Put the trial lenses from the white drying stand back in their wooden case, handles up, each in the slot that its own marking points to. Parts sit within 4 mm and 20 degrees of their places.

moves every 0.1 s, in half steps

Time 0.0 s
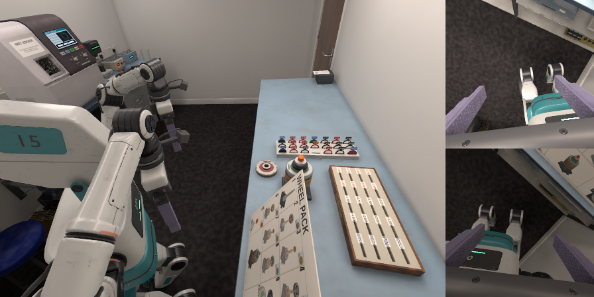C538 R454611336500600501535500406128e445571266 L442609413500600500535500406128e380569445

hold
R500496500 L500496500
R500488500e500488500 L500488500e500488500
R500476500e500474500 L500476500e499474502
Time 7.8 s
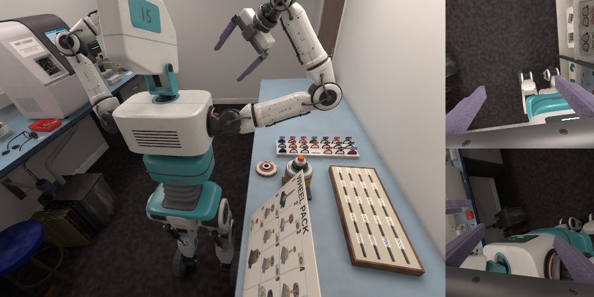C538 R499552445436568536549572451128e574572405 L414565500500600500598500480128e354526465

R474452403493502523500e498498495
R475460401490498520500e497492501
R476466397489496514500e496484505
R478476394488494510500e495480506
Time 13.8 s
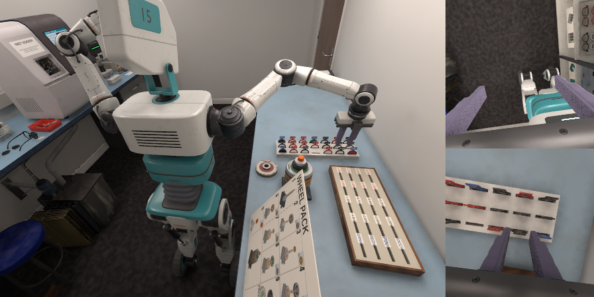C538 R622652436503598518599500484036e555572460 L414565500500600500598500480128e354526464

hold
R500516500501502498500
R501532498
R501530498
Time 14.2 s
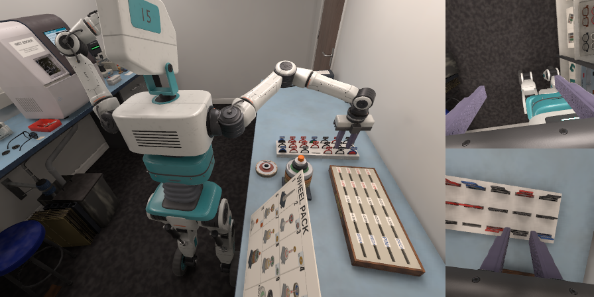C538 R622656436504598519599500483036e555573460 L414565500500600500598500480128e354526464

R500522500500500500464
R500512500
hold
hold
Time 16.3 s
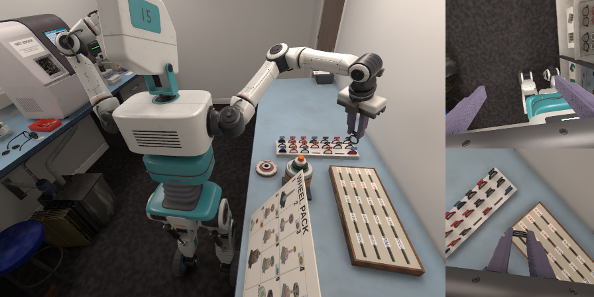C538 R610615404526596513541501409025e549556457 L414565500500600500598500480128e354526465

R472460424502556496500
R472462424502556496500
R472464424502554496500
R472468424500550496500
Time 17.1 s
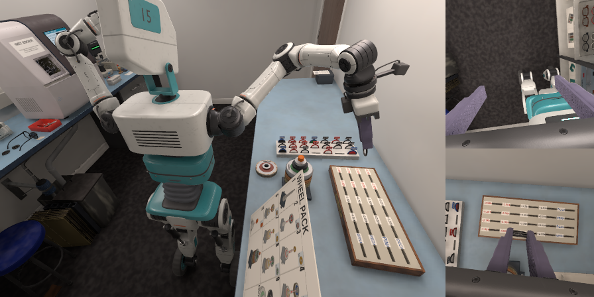C538 R599600373534594493471503404025e555554449 L414565500500600500598500480128e354526465

R487488467498518499500
hold
R500498500
hold
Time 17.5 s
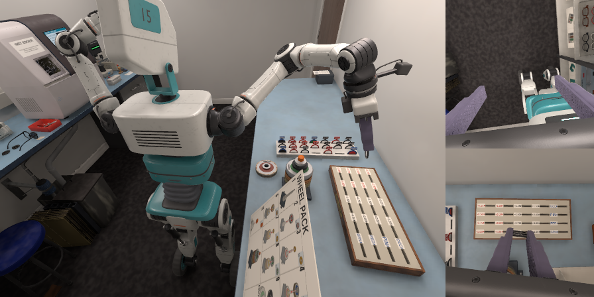C538 R598599370534594490466502406025e556555447 L414565500500600500598500480128e354526465

R501502498
R499518484502498501500
R497536470501496503500
R495554455502496505500
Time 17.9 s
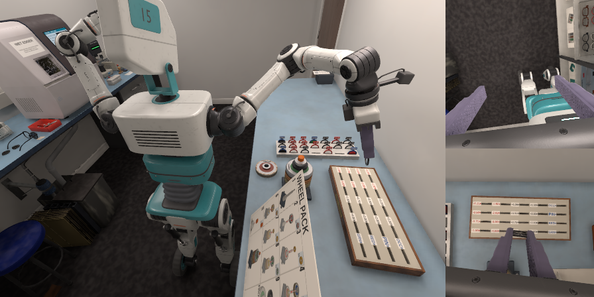C538 R597605366532594491468502405025e558555444 L414565500500600500598500480128e354526465

R493564446501494507500
R493572441500492509500
R494578439500492509500
R494580439500494509500
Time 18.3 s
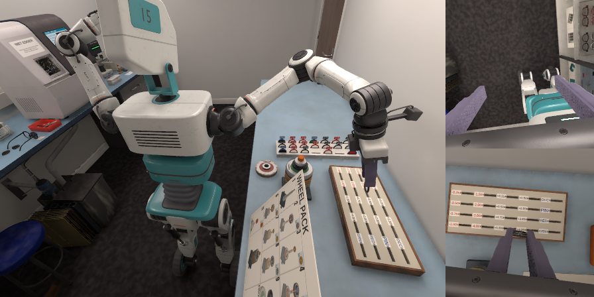C538 R596621352526596495473502404025e565557432 L414565500500600500598500480128e354526465

R494582444500494509500
R494584453498492508500
R495584464499494506500
R496574480499496506500
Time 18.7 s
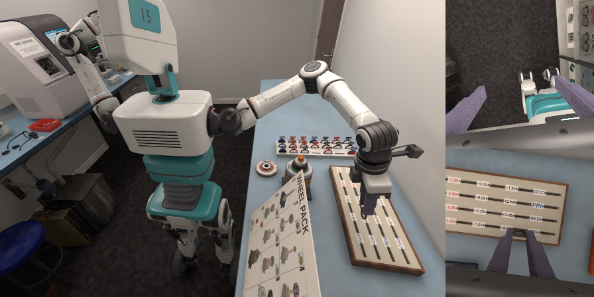C538 R594640343520598496478501403025e570563420 L414565500500600500598500480128e354526465

R500562491
R501548498499498502500
R498538499
R500520500
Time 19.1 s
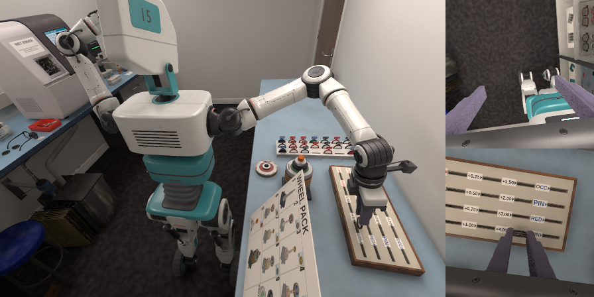C538 R594650342518598496479500402025e572566418 L414565500500600500598500480128e354526465

R500506500
hold
hold
R499500502
R496504503
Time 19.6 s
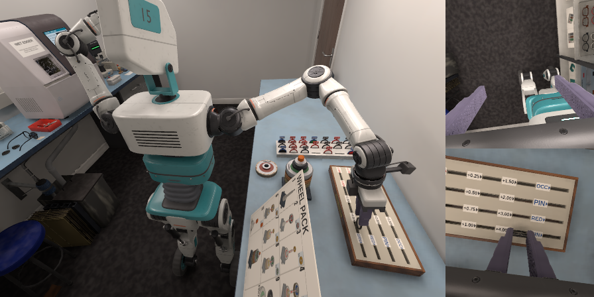C538 R594651343519598496479500402025e572566418 L414565500500600500598500480128e354526465

R497506501
R498508499
R500512500
R499512502
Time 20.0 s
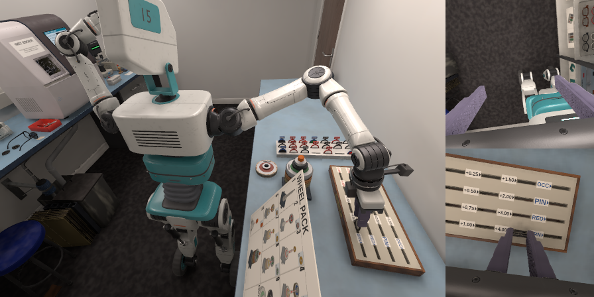C538 R594653343519598496479500402025e572567417 L414565500500600500598500480128e354526465

R499512502
R500512500
R500510500
R500510500
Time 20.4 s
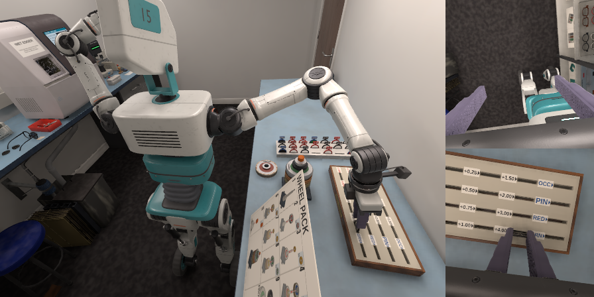C538 R594655343519598496479500402025e572567417 L414565500500600500598500480128e354526465

R500512500
R500512500
hold
R500502500
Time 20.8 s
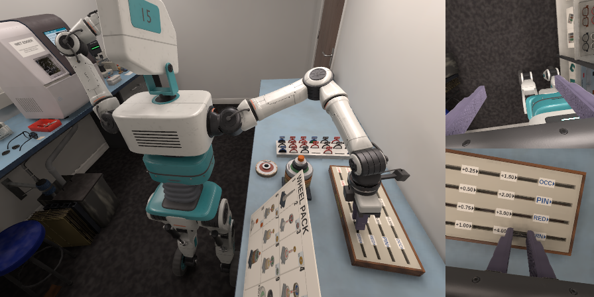C538 R594657343519598496479500402025e572567417 L414565500500600500598500480128e354526465

hold
hold
R500500500500500500511
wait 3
R500490500
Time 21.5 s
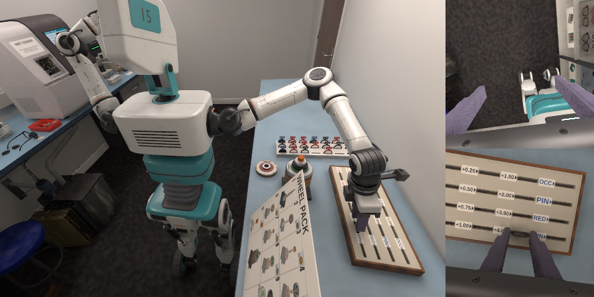C538 R594657343519598496479500402036e572567417 L414565500500600500598500480128e354526465

R500466500
R504448511500494500500
R510442538504480502500
R517454566505468503500
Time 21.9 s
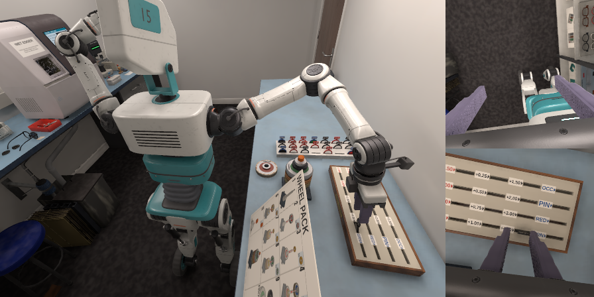C538 R595647347519598498486501401036e571564420 L414565500500600500598500480128e354526464

R523478586505460503500
R523498600505458503500
R521502604506456501500
R518502604506454501500
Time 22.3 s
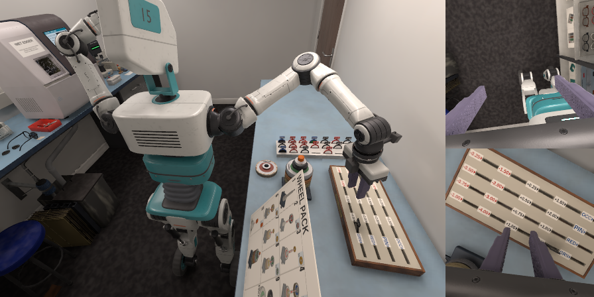C538 R600645368516598508518505402036e566558431 L414565500500600500598500480128e354526464

R514500604506452501500
R512498604504450500500
R512498604503448499500
R515498603503448499500
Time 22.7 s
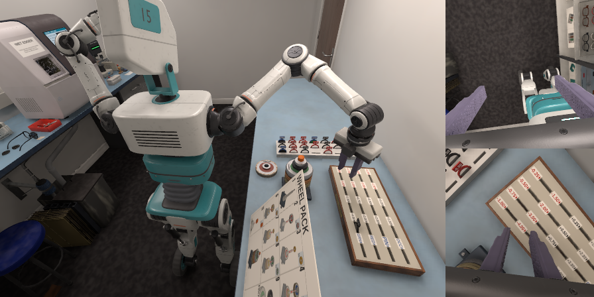C538 R603645391512598516554507416036e559554442 L414565500500600500598500480128e354526464

R516500601501450498500
R516500601500450496500
R516498601500450496500
R514496600499452497500e469492532
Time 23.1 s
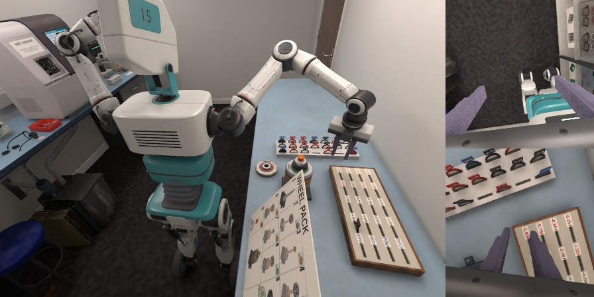C538 R606644414507598519582505443036e552552451 L414565500500600500598500480128e354526464

R513496597497454496500
R514502591498458495500
R510514576500464496500
R506526556500472496500
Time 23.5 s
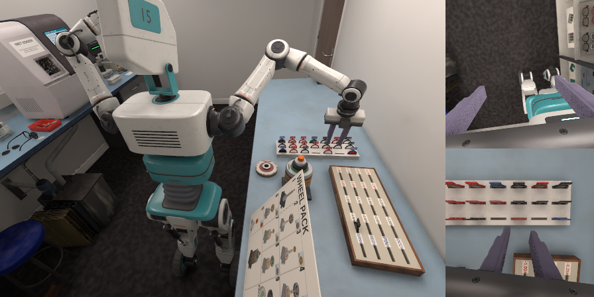C538 R608646433504598519596502472036e546553458 L414565500500600500598500480128e354526464

R504534533499480497500
R504532515501486498500
R502518505501494498500
hold
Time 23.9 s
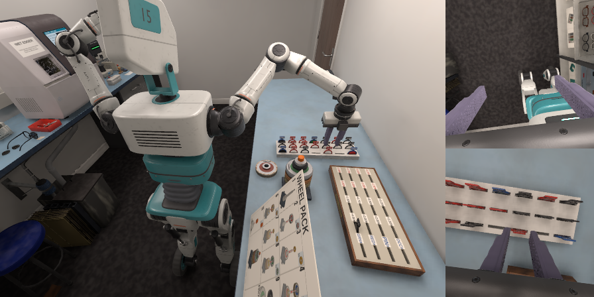C538 R609652438503598519599500483036e547555459 L414565500500600500598500480128e354526464

hold
hold
R500518500
R500534500
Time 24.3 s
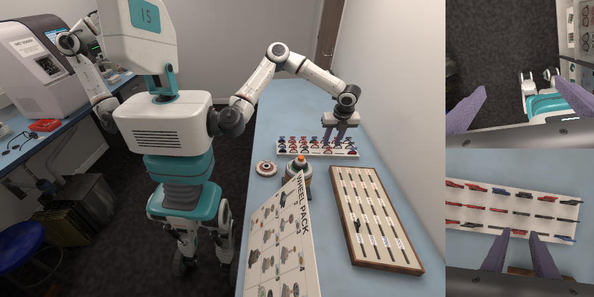C538 R609653438503598519599500483036e547556459 L414565500500600500598500480128e354526465

R501534498
R500522500500500500464
R500510500
hold
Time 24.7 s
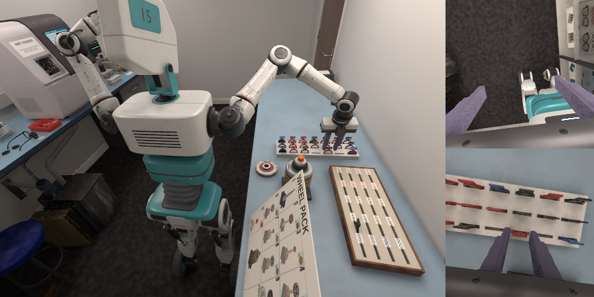C538 R609658438503598519599500483036e549558459 L414565500500600500598500480128e354526465

hold
hold
hold
R500496500
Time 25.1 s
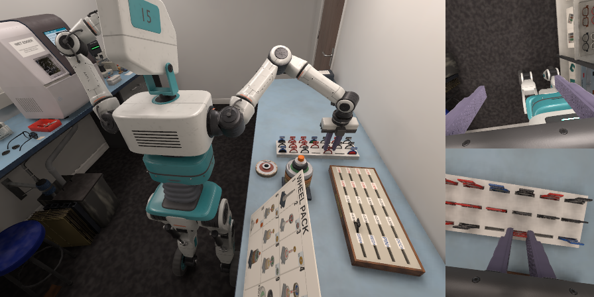C538 R609658438503598519599500483025e549558459 L414565500500600500598500480128e354526465

R500476500
R500452500
R500436500500506500500
R501430498500514500500
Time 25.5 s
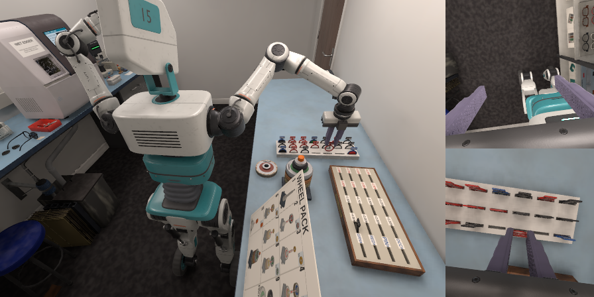C538 R609649438504598519598500481025e545555460 L414565500500600500598500480128e354526465

R503434488500526500500e481474498
R507444477500538500500
R513460460502548501500
R520472445502554501500
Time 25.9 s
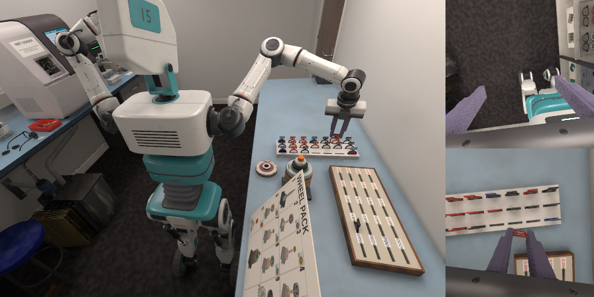C538 R611637433509598517589500455025e543551459 L414565500500600500598500480128e354526465

R522482435500556500500
R523488434499558502500
R522494435500560500500
R522498435498560499500
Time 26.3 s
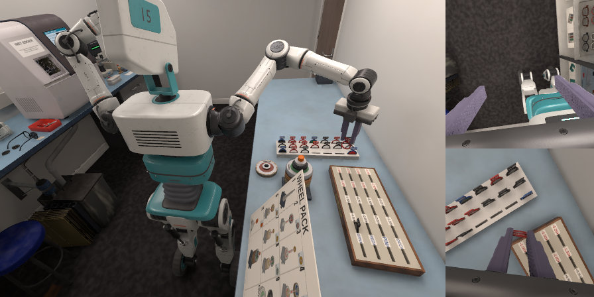C538 R616633419515598512561501420025e548553456 L414565500500600500598500480128e354526465

R522500433498560499500
R522504433500558500500
R522508435500556500500
R521514439500552500500
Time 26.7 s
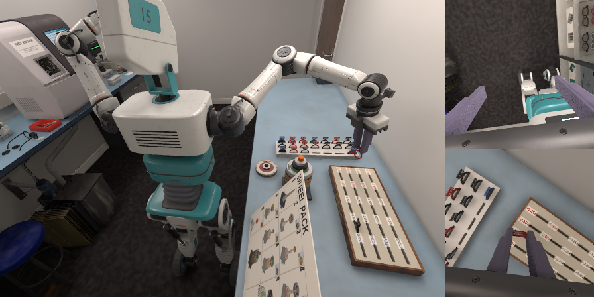C538 R621634404518598504519500402025e554558453 L414565500500600500598500480128e354526465

R517526451500548500500
R512538461498542499500
R507546477498536499500
R503548488501530498500
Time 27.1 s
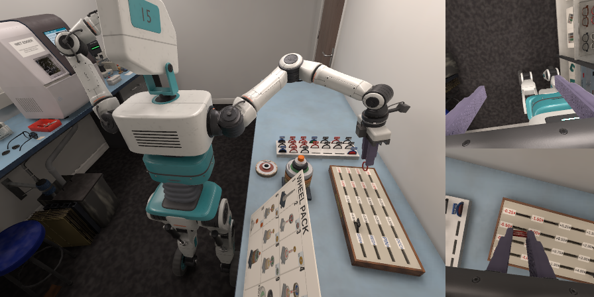C538 R624642395519598497486500401025e559565451 L414565500500600500598500480128e354526464

R502546496500516500500
R500538500500504500500e503508499
R499522502e501500498
hold
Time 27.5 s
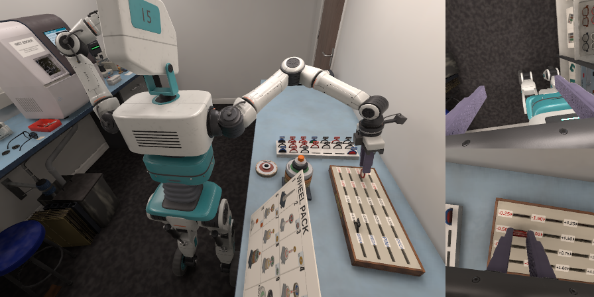C538 R624650395519598496479500402025e560567451 L414565500500600500598500480128e354526464

R500500500
hold
hold
R499504497
R499508497
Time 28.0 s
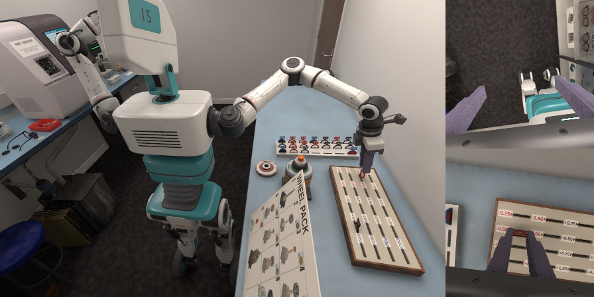C538 R624650395519598496479500402025e561568450 L414565500500600500598500480128e354526465

R501510498
R501510498
R500512500
R500512500
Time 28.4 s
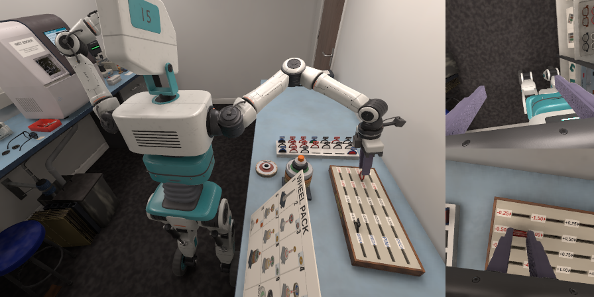C538 R624653394518598496479500402025e561568450 L414565500500600500598500480128e354526465

R500512500
R502510501
R502510501
R502512501
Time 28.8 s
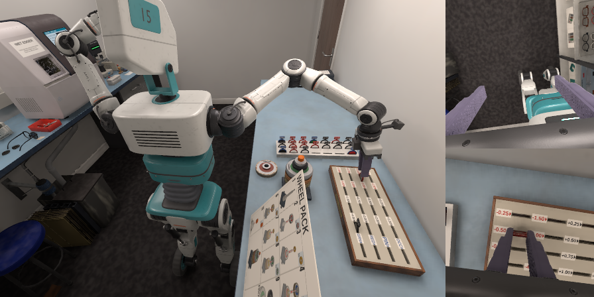C538 R624655394518598496479500402025e562569450 L414565500500600500598500480128e354526465

R500512500
R500510500
hold
hold
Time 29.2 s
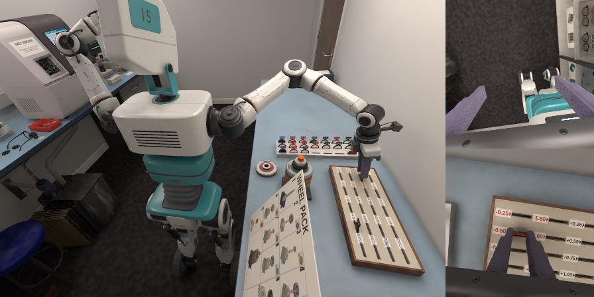C538 R624657394519598496479500402025e562570450 L414565500500600500598500480128e354526465

R501500498500500500511
hold
hold
hold
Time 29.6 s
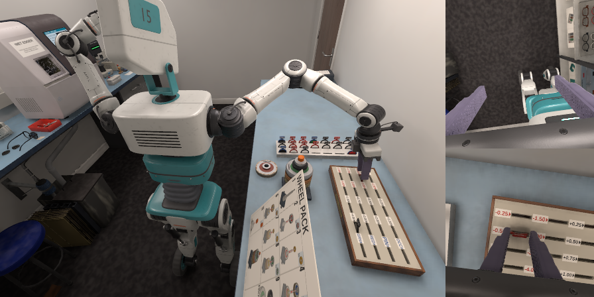C538 R624657394519598496479500402036e562570450 L414565500500600500598500480128e354526465

hold
R499482502
R499458502500498500500
R501448503499486502500
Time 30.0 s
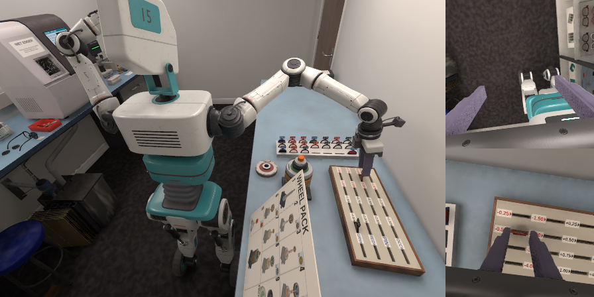C538 R624651394519598496481500402036e561568450 L414565500500600500598500480128e354526465

R501452507498472504500
R501460516496462505500
R505462527496456505500
R508468539496452503500
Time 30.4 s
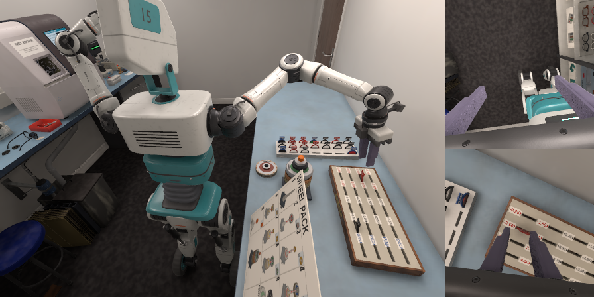C538 R624642399516599499512497401036e559564450 L414565500500600500598500480128e354526465

R507476550497446501500
R507484554499444502500
R509486555500444500500
R513492555502444496500
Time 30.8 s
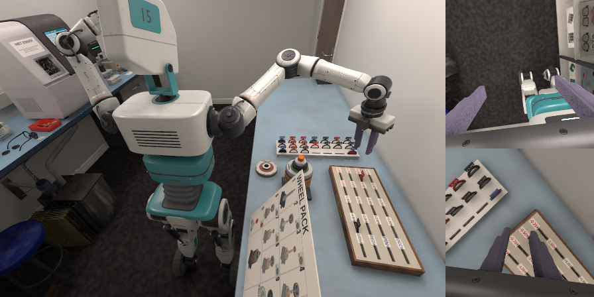C538 R626638411515599505552496415036e556560452 L414565500500600500598500480128e354526465

R517496557504444497500
R520502559504444497500
R523510558505446498500
R525516559504448500500e515500478
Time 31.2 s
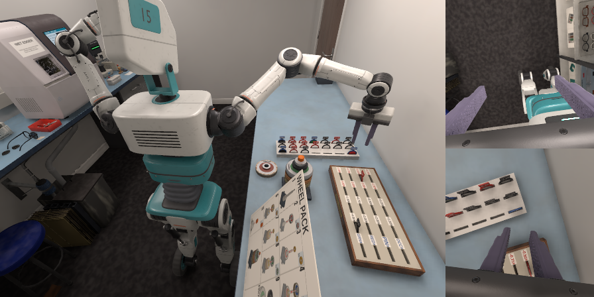C538 R631640424512598514583498444036e557559450 L414565500500600500598500480128e354526464

R522520555504452500500
R518530546504456502500
R513542533501462503500
R508544520500468500500
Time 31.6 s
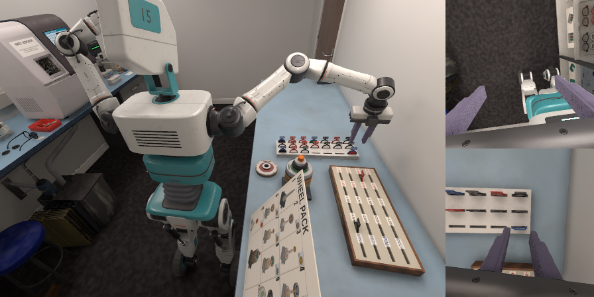C538 R634647433505598519597500474036e561563446 L414565500500600500598500480128e354526464

R503542508500474500500
R501526503500486500500
R502510501500496500500
R499500502
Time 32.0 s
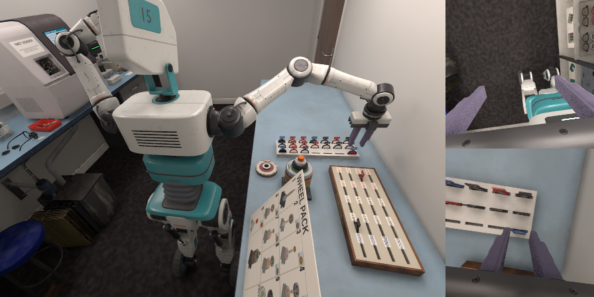C538 R635652434503598519599500483036e564566444 L414565500500600500598500480128e354526464

hold
R500500500
R501514498
R500530500
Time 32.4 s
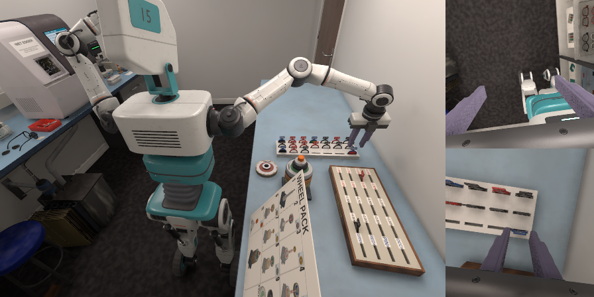C538 R635654434503598519599500483036e564566444 L414565500500600500598500480128e354526465

R500532500
R501524498500500500464
R498514499
hold
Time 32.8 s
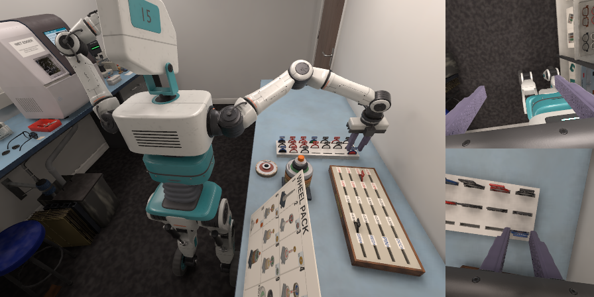C538 R634658434503598519599500483036e565569444 L414565500500600500598500480128e354526465

hold
hold
hold
R500498500
R500480500
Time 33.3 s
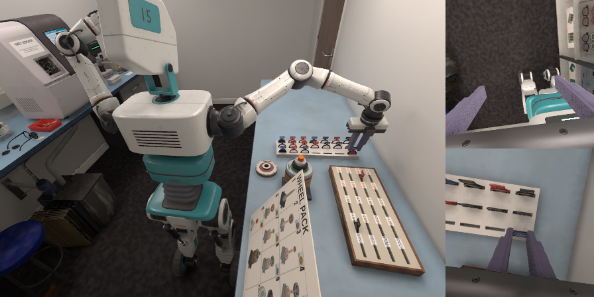C538 R634658434503598519599500483025e565569444 L414565500500600500598500480128e354526465

R500456500
R497432496500504500500
R496416489501508498500
R488422465503516499500
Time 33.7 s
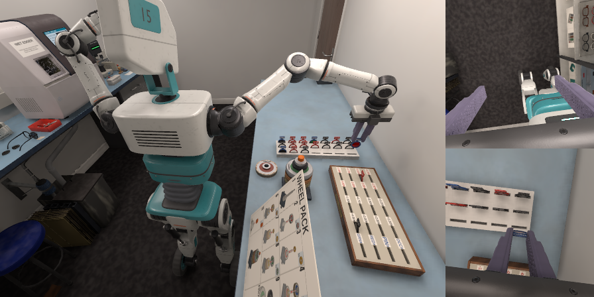C538 R634642432505598519598499479025e562562445 L414565500500600500598500480128e354526465

R478438436503524499500
R470458414503528499500
R469474407502530496500
R469484403500532496500
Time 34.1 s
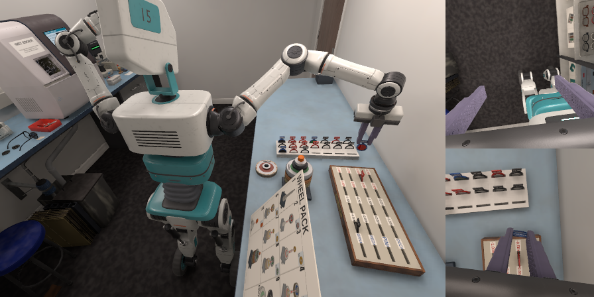C538 R628634413512597520590497457025e559554442 L414565500500600500598500480128e354526465

R470488401499534497500
R474492398497536496500e502486477
R475494397497538496500
R475496397495540497500
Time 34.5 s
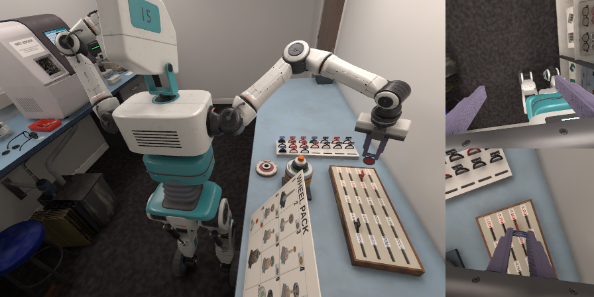C538 R621632390520597514575495434025e559551437 L414565500500600500598500480128e354526465

R475498397493542497500
R472502397495542497500
R470504397496544500500
R470506397496544500500
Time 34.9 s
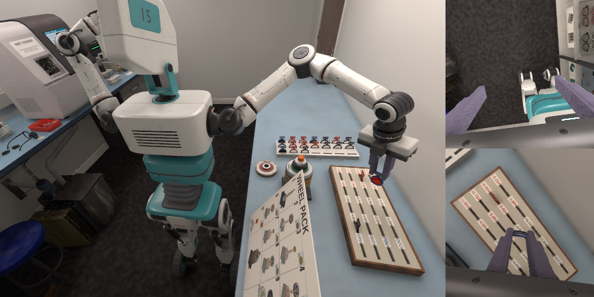C538 R615632367524597503548491413025e563553431 L414565500500600500598500480128e354526465

R467508398496544503500
R467510399498546504500
R466510401501546503500
R466508401504542502500
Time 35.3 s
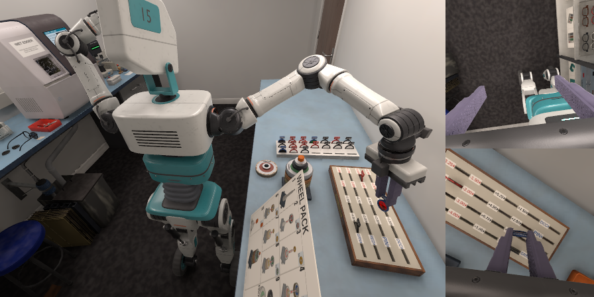C538 R608634344521598496516492402025e568559420 L414565500500600500598500480128e354526465

R463510402506540501500
R465520407508540502500
R469532414506538501500
R477544438504530500500e515564447
